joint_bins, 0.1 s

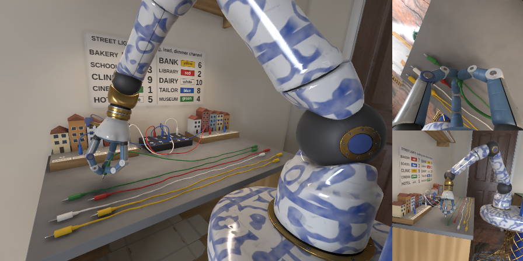R joints -48 34 -26 103 43 48 78, 460 292 41, -3 29 -96, 14 -95 -29, 6, tips 0 -10 142, 10 3 132, -12 4 132. Torso joints 493. Base. Camera -44 341 279, 80 -55 -25, -56 -83 4

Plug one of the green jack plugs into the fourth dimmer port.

130 127 128 126 124 131 123 0 128 128 128 128 128 128 128 128 128 128 128 128 128
